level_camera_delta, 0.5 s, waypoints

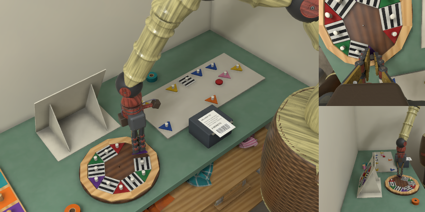R -124 1004 880, 0 100 0, -44 0 90, 11. Camera 1066, -3 68 73, 100 5 0

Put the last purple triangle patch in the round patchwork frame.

R501518500500500500496
